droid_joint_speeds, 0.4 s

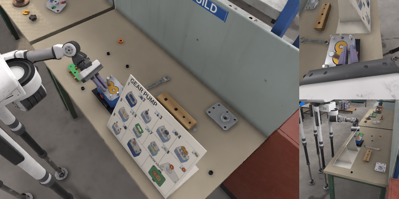R joints -106 71 96 140 72 64 47, 534 2 102, 19 -74 -64, -97 -25 1, 8. Torso joints 668. Base. Camera 247 -644 998, 38 42 -82, 77 -63 3

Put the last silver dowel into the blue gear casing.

[0.00, -0.01, 0.08, -0.01, 0.09, -0.03, 0.00, 1.00, -0.002, 0.000, 0.000, 0.000]
